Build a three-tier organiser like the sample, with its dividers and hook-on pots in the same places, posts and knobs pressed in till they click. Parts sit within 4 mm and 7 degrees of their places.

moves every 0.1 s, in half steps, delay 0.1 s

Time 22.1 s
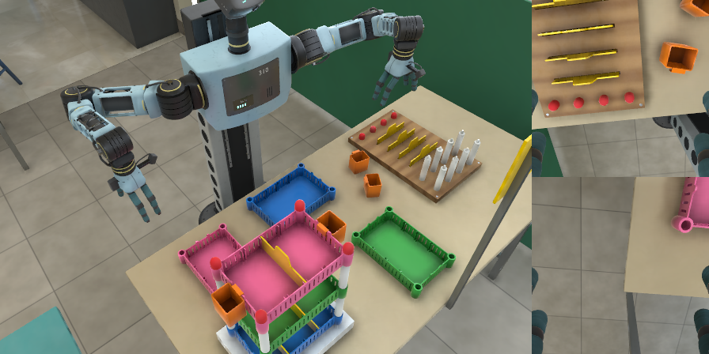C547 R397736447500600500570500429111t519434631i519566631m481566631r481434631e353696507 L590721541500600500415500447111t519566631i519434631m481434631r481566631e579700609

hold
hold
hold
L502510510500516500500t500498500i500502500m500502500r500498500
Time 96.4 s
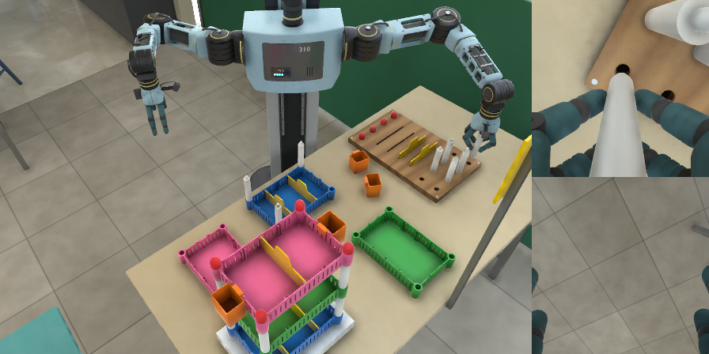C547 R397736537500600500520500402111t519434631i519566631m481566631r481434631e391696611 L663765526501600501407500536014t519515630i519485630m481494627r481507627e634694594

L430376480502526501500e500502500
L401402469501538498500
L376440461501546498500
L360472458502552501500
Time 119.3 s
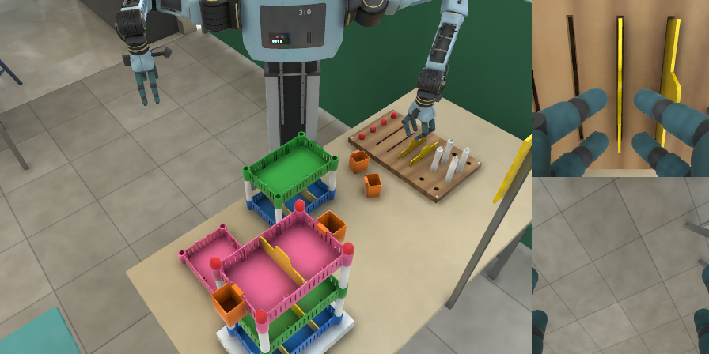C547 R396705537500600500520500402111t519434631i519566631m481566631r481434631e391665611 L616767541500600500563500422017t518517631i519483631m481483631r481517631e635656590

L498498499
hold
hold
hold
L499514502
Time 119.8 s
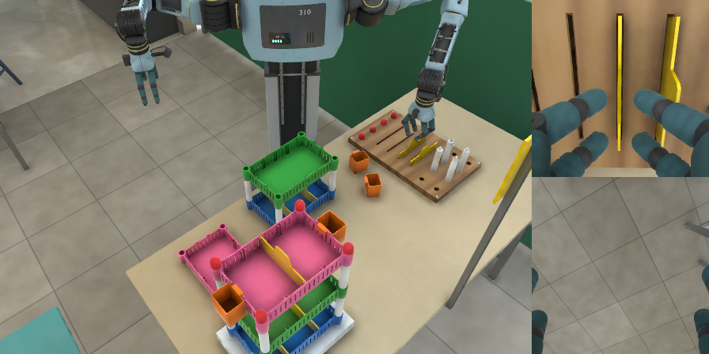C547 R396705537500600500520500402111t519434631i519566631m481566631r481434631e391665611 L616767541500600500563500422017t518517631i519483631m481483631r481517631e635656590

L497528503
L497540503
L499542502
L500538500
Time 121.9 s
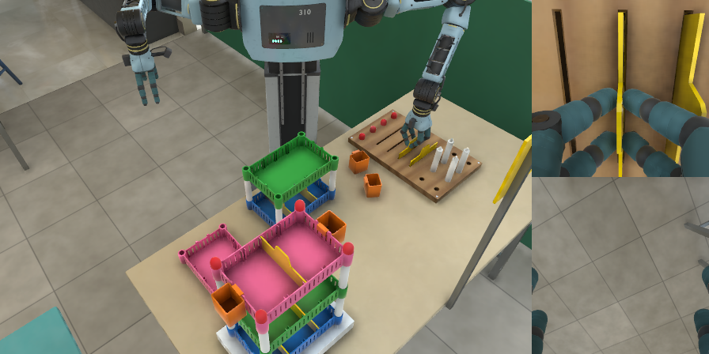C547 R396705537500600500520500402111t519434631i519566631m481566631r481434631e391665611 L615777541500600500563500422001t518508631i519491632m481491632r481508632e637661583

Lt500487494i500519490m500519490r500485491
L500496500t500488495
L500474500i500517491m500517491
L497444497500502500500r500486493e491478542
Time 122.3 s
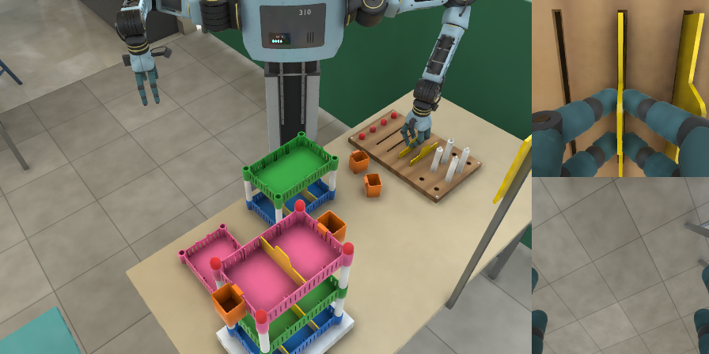C547 R397705537500600500520500402111t519434631i519566631m481566631r481434631e391665611 L615776541500600500563500422000t518506631i519493631m481493631r481507630e637661583

L483408489498508499500
L464386475499516502500
L432390453500528500500
L406408434500540500500
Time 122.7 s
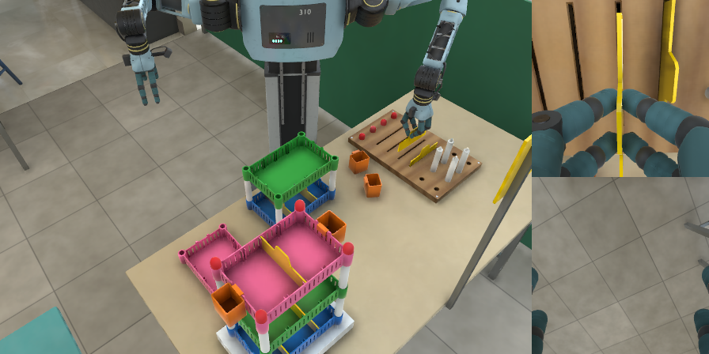C547 R397705537500600500520500402111t519434631i519566631m481566631r481434631e391665611 L612761539500600500558500419000t518506631i519493631m481493631r481507631e635656591

L387426420500550500500
L381434415502554501500
L376436414502554501500
L374436417499554502500
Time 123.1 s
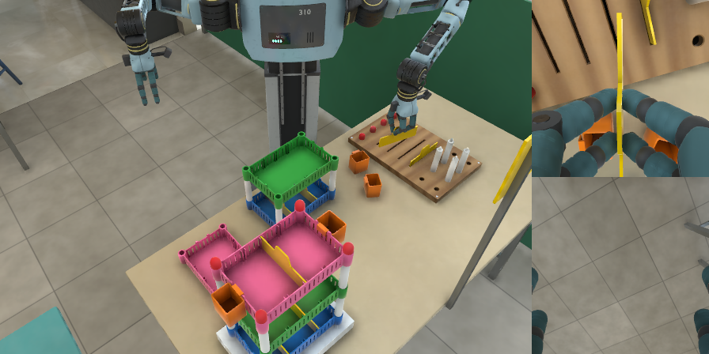C547 R396705537500600500520500402111t519434631i519566631m481566631r481434631e391665611 L593747525500600500533500406000t518506631i519493631m481493631r481507631e637660582

L371434420499554502500
L369434423499554502500e465550343
L366434429500554500500
L365436433499554502500
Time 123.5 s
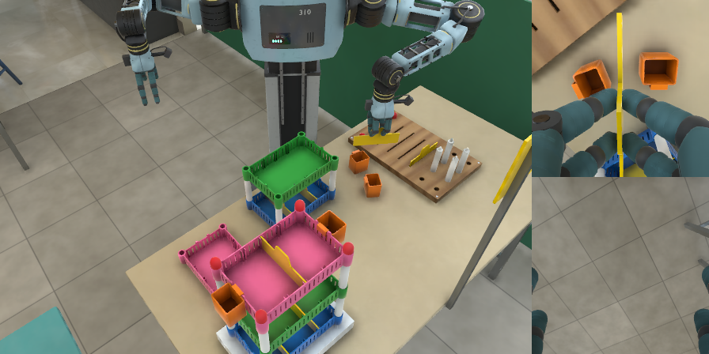C547 R397705537500600500520500402111t519434631i519566631m481566631r481434631e391665611 L571736511500600500501500400000t518506631i519493631m481493631r481507631e635671557

L366436439499554502500
L363436445499554502500
L361434451499554502500e387492376
L360434455499554502500e380482391
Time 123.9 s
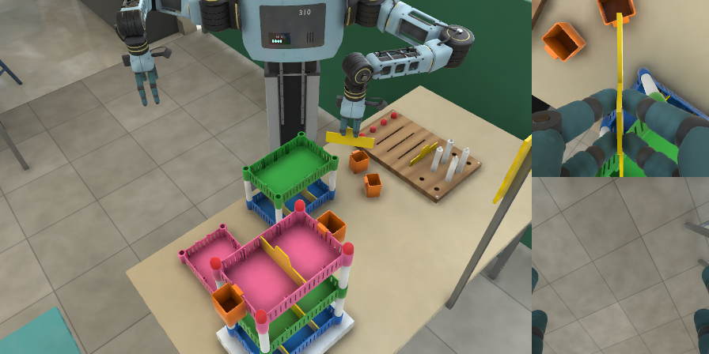C547 R396705536500600500520500402111t519434631i519566631m481566631r481434631e391665611 L547725500500600500469500405000t518506631i519493631m481493631r481507631e620675530

L359436457499554502500e368474405
L359440459499554502500e363472421
L359458459499554502500e361478438
L365486462499550502500e370484456
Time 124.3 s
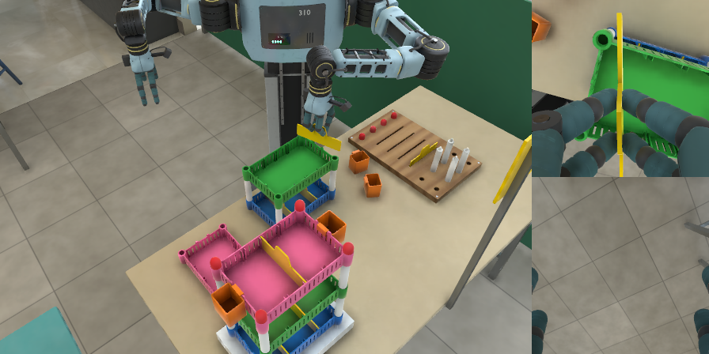C547 R396705536500600500520500402111t519434631i519566631m481566631r481434631e391665611 L522714492501600501440501420000t518506631i519493631m481493631r481507631e598672512

L397530470497538503500
L435568481497526503500
L471576491
L493566496
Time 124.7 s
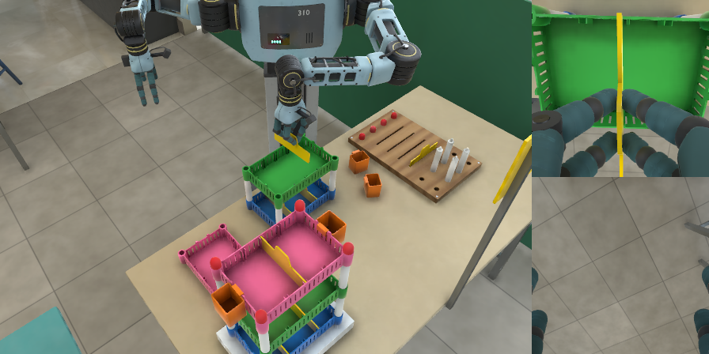C547 R396706536500600500520500402111t519434631i519566631m481566631r481434631e391665611 L505719487501600501424501435000t518506631i519493631m481493631r481507631e579671507

L502540501
L502520501
hold
hold
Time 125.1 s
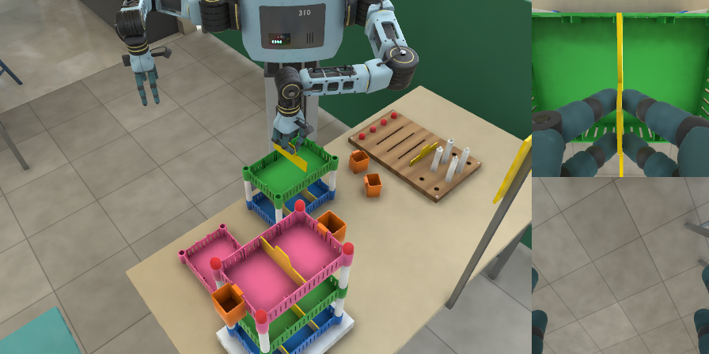C547 R396705536500600500520500402111t519434631i519566631m481566631r481434631e391665611 L504726487500600500423500436000t518506631i519493631m481493631r481507631e578675507

hold
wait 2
L505498504
hold
L505498504
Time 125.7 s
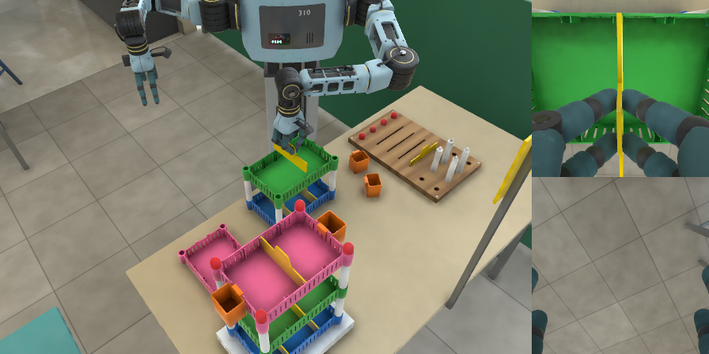C547 R396705536500600500520500402111t519434631i519566631m481566631r481434631e391665611 L504726487500600500423500436000t518506631i519493631m481493631r481507631e578675507

hold
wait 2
L503514503503502497500
L503528503504504495500
L503540503
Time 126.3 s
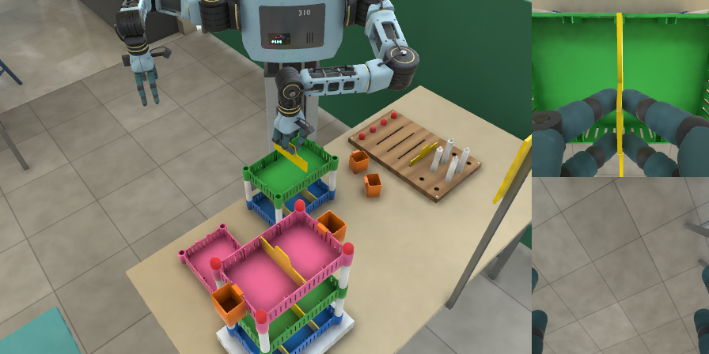C547 R396705536500600500520500402111t519434631i519566631m481566631r481434631e391665611 L504727487500600500423500436000t518506631i519493631m481493631r481507631e578675507

L503544503
L503544503500502500500
L503544503
L502540501
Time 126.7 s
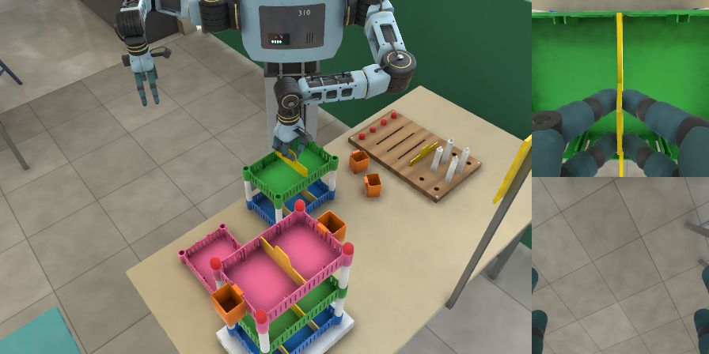C547 R396705536500600500520500402111t519434631i519566631m481566631r481434631e391665611 L505734487502600502422503437000t518506631i519493631m481493631r481507631e577679507

L502536501
L503524503
hold
hold
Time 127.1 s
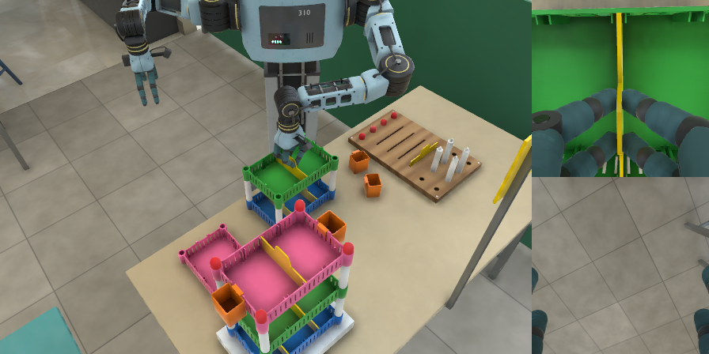C547 R396705536500600500520500402111t519434631i519566631m481566631r481434631e391665611 L504741487502600502422503438000t518506631i519493631m481493631r481507631e577682508

Lt500489495i500518491m500516492r500485492
hold
Lt500492496i500514493m500512494r500488494
L502498501t500497499i500505498m500504498r500496498
Lt500501500i500499500m500499500r500501500
Lt500503500i500497500m500497500r500503500
Lt500505500i500495500m500495500r500505500
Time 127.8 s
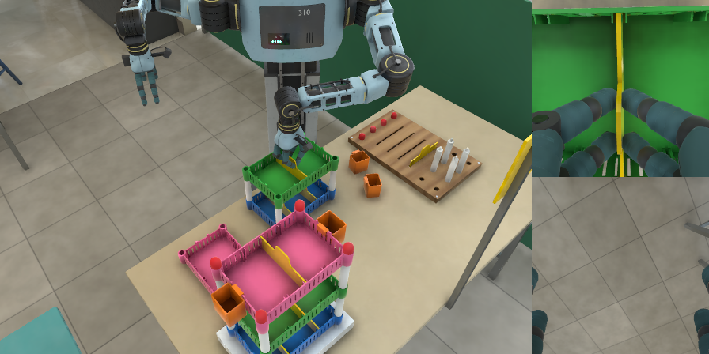C547 R396705536500600500520500402111t519434631i519566631m481566631r481434631e391665611 L505741487502600502422503438000t518507631i519491632m481492631r481508631e577682508

Lt500518499i500484499m500483499r500517500
Lt500517499i500484499
Lt500512500m500488500
Li500495500r500505500
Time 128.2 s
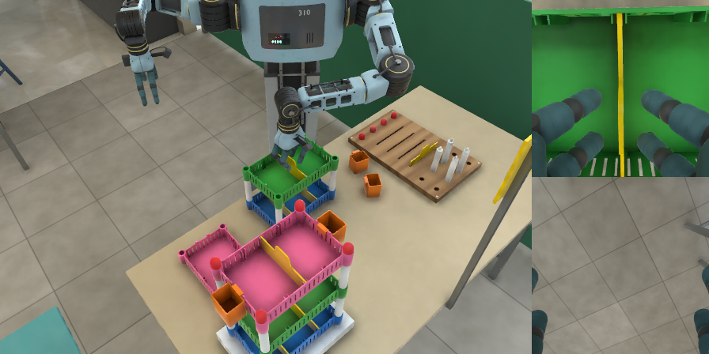C547 R396705536500600500520500402111t519434631i519566631m481566631r481434631e391665611 L505741487502600502422503438031t518524631i519477631m481478631r481523631e577682508

hold
hold
L502498501
L502492501
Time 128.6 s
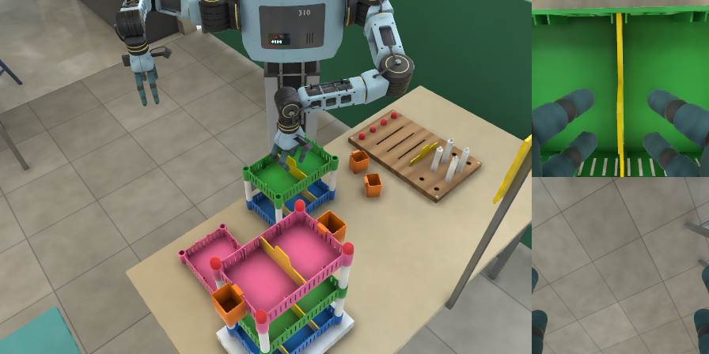C547 R396705536500600500520500402111t519434631i519566631m481566631r481434631e391665611 L505741487502600502422503438036t518526631i519474631m481475631r481526631e577682508

L503472503
L506446502
L515410504500496500500
L528386508500492500500e525446495
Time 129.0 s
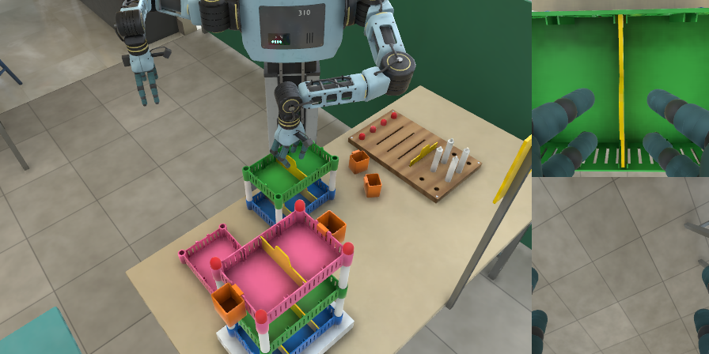C547 R396705536500600500520500402111t519434631i519566631m481566631r481434631e391665611 L505735487502600502422503438036t518526631i519474631m481474631r481526631e577680508

L560386516500484500500
L596404523500476500500
L627444529502470501500
L643482532502464501500
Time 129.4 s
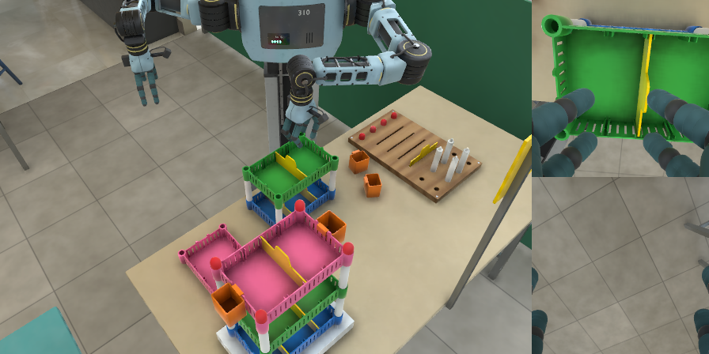C547 R396706536500600500520500402111t519434631i519566631m481566631r481434631e391665611 L516717490501600501429501430036t518526631i519474631m481474631r481526631e586672508

L651514535503462500500
L651530535503462500500
L649534537501462498500
L649536537500462500500
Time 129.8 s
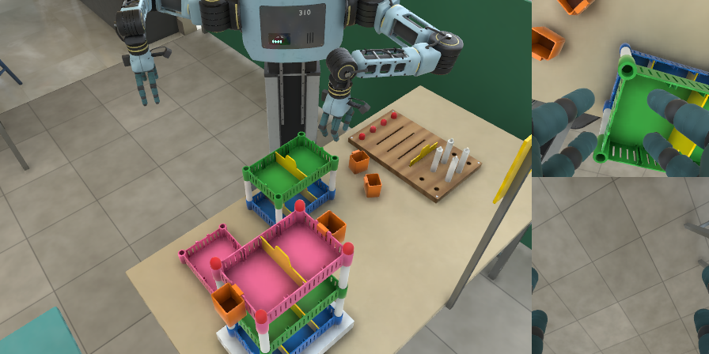C547 R396705536500600500520500402111t519434631i519566631m481566631r481434631e391665611 L541719495499600502446501416036t518526631i519474631m481474631r481526631e609673519

L651536538500462500500
L652536537503462500500
L652536537501462498500
L651536535501462498500
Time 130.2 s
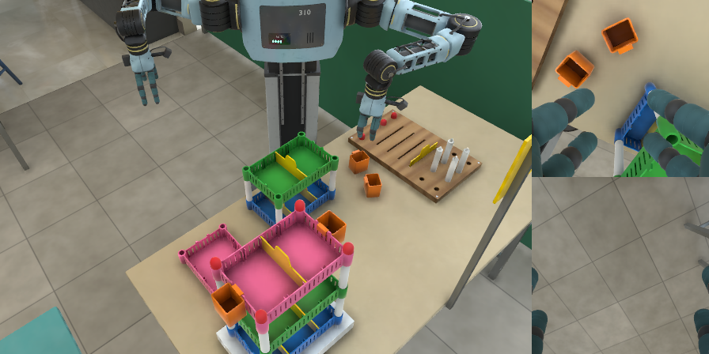C547 R396705537500600500520500402111t519434631i519566631m481566631r481434631e391665611 L567725501498600501466501406036t518526631i519474631m481474631r481526631e628673541

L649536537500462500500
L648534536500462500500
L648534536500462500500
L648534536498464499500e503468608
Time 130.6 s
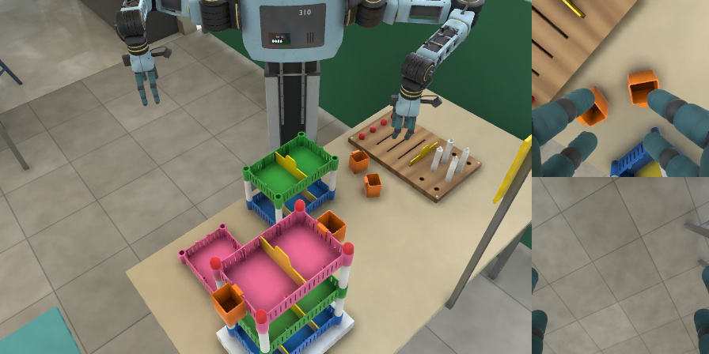C547 R396705536500600500520500402111t519434631i519566631m481566631r481434631e391665611 L589731506497600501486501401036t518526631i519474631m481474631r481526631e637667566

L643540535498464499500
L633548534498466499500
L603564527500472500500
L571576518500482497500
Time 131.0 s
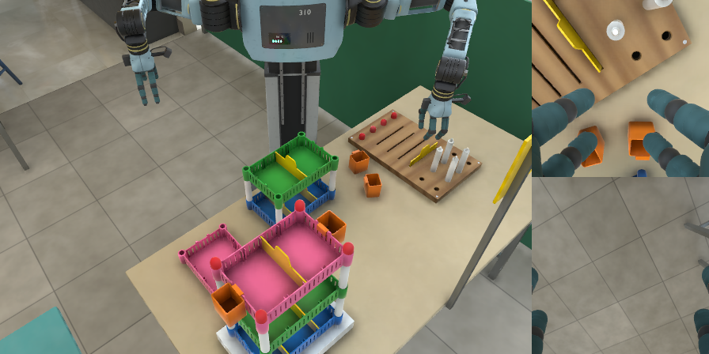C547 R397705537500600500520500402111t519434631i519566631m481566631r481434631e391665611 L617739513496600500510500400036t518526631i519474631m481474631r481526631e637661582

L535572508
L513558503
L502534501
L499516502500500500500
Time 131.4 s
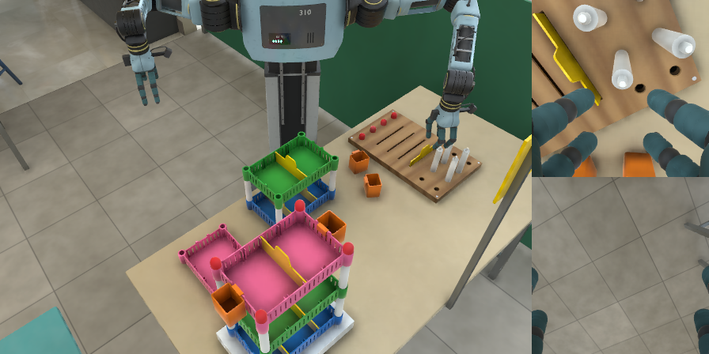C547 R397705536500600500520500402111t519434631i519566631m481566631r481434631e391665611 L623751514497600500515500401036t518526631i519474631m481474631r481526631e637661582

hold
hold
L500498500
L500502500
L500522500
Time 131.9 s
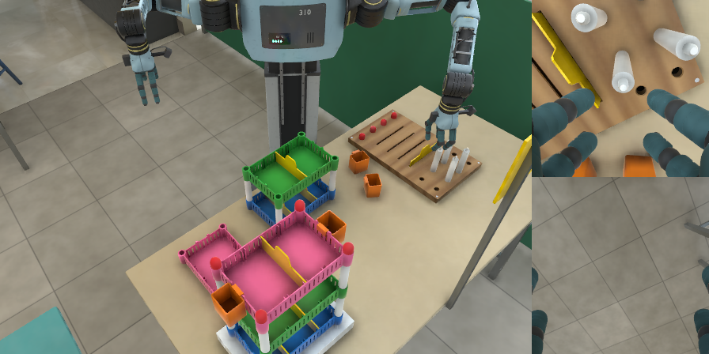C547 R397705537500600500520500402111t519434631i519566631m481566631r481434631e391665611 L623752514497600500515500401036t518526631i519474631m481474631r481526631e637662581

L500548503
L500574503
L502590501
L500594500
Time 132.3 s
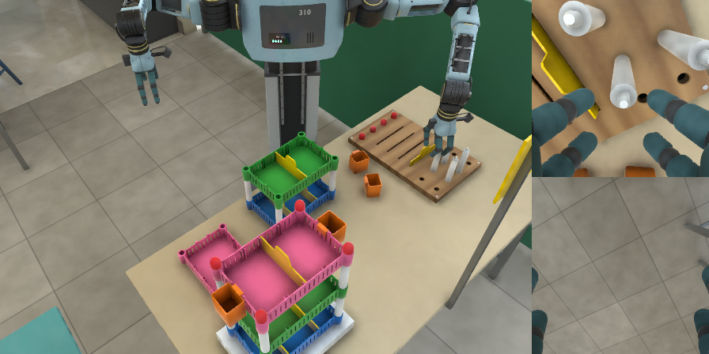C547 R396705537500600500520500402111t519434631i519566631m481566631r481434631e391665611 L623761514497600500515500401036t518526631i519474631m481474631r481526631e637663578

L500588500
L499570502
L500552503
L500528503
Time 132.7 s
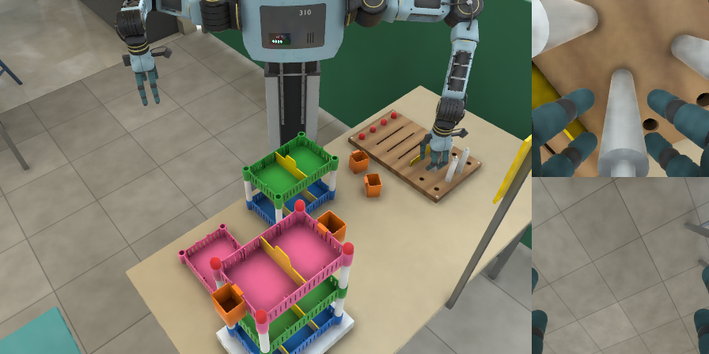C547 R397705536500600500520500402111t519434631i519566631m481566631r481434631e391665611 L623775514497600500515501401036t518526631i519474631m481474631r481526631e637669570

L499512502
hold
hold
hold
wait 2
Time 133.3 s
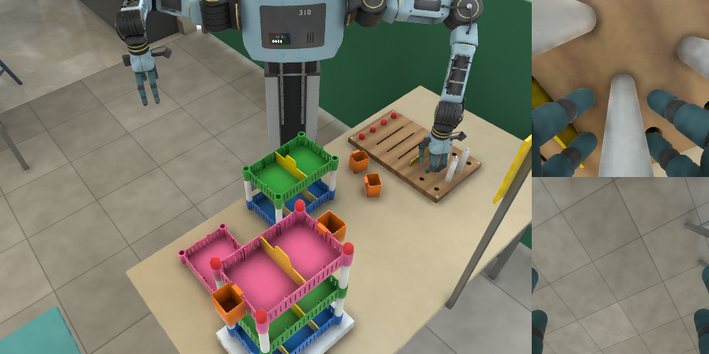C547 R397705536500600500520500402111t519434631i519566631m481566631r481434631e391665611 L623778514497600500515500401036t518526631i519474631m481474631r481526631e637670568

L497498500
hold
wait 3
Lt500488500i500512500m500512500r500488500
hold
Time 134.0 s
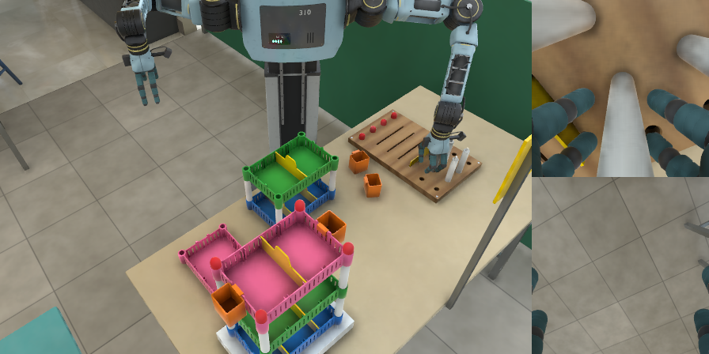C547 R397705536500600500520500402111t519434631i519566631m481566631r481434631e391665611 L623778514497600500515500401036t518526631i519474631m481474631r481526631e637670568

Lt500496499i500504499m500503499r500497499
Lt500495498i500508497m500508497r500492497
Lt500491497i500513495m500513495r500487495
Lt500488496i500517494m500517494r500483494
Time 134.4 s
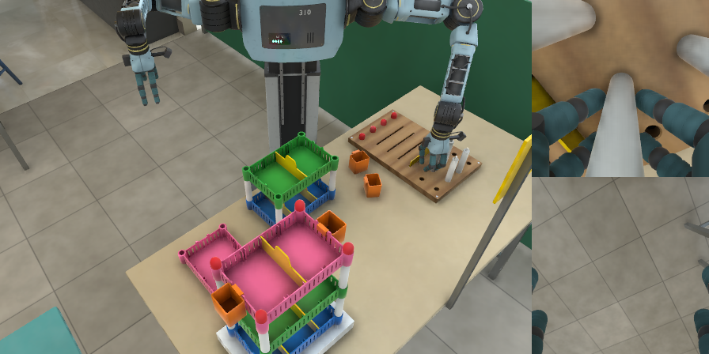C547 R397705536500600500520500402111t519434631i519566631m481566631r481434631e391665611 L623778514497600500515500401018t518517631i519483631m481483630r481517630e637670568

hold
Li500516494r500494498
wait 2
L499476502
L499448502
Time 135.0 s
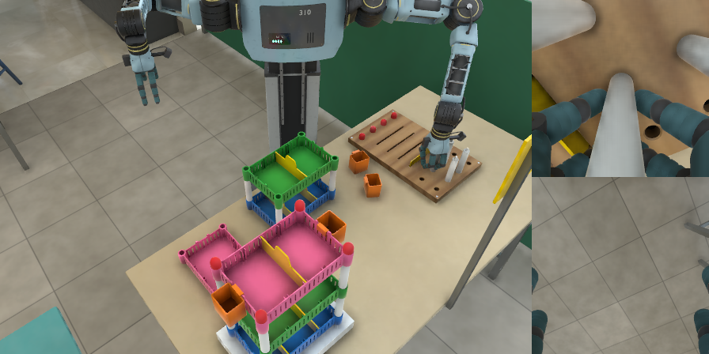C547 R397705536500600500520500402111t519434631i519566631m481566631r481434631e391665611 L623778514497600500515500401014t518515630i519485630m481494627r481506628e637670568

L493408499
L481380497500502500500
L458366494500508500500e500468550
L435370490500514500500e499484536
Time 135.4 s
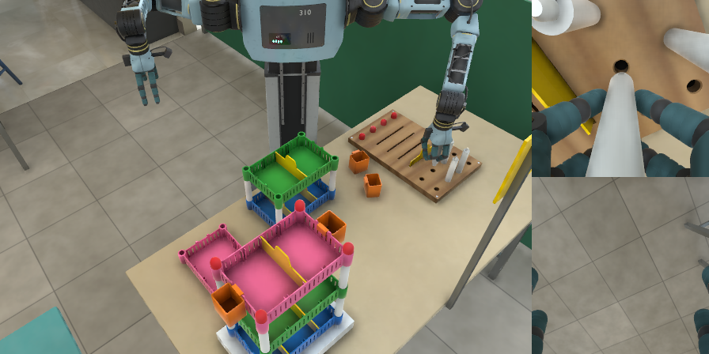C547 R397705536500600500520500402111t519434631i519566631m481566631r481434631e391665611 L622765514497600499515500401014t518515630i519485630m481494627r481506628e637665575

L406388484502518501500
L383410480502522501500
L365436477502526501500
L356454475502528501500
